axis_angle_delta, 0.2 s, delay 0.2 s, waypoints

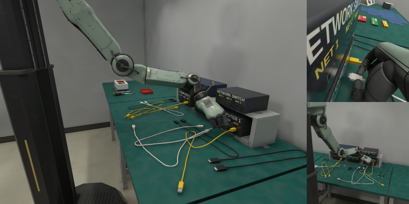R 764 -110 841, 39 5 -92, 12 -99 0, 1, tips 22 42 128, 25 71 131, 8 55 75, -13 51 68. Base. Camera 392 -838 1211, 6 95 -30, 100 -7 -2

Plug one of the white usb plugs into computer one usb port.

position: 0.5 0.2 0.0; rotation: 0.41 0.29 0.87 0.1; gripper: 0.0; thumb: 0.5 2.5 -1.5; index: 0.5 -2.5 -1.6; middle: 0.0 -0.1 0.1; ring: 0.0 0.0 0.2
base: 0.0 0.0 0.0
